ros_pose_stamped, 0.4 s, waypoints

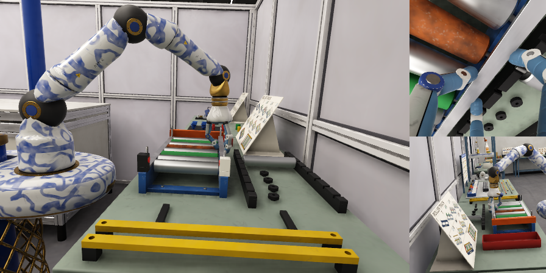R 561 213 82, 6 0 -100, 100 1 6, 55, tips 0 -8 145, 43 23 147, -44 23 147. Base. Camera 535 -666 286, -3 98 -19, 100 4 4
pose: {position: {x: 0.5614, y: 0.2131, z: 0.0817}, orientation: {x: 0.704, y: 0.709, z: 0.020, w: 0.019}}
gripper: {position: 0.0553}
thumb: {thumb_x: 0.0000, thumb_y: -0.0085, thumb_z: 0.1452}
index: {index_x: 0.0434, index_y: 0.0234, index_z: 0.1470}
middle: {middle_x: -0.0435, middle_y: 0.0229, middle_z: 0.1469}
base: {forward: 0.0000, left: 0.0000, turn_left: 0.000}

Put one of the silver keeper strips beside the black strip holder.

pose: {position: {x: 0.5618, y: 0.2100, z: 0.1456}, orientation: {x: 0.698, y: 0.715, z: 0.020, w: 0.019}}
gripper: {position: 0.0405}
thumb: {thumb_x: 0.0000, thumb_y: -0.0024, thumb_z: 0.1429}
index: {index_x: 0.0401, index_y: 0.0176, index_z: 0.1465}
middle: {middle_x: -0.0397, middle_y: 0.0163, middle_z: 0.1463}
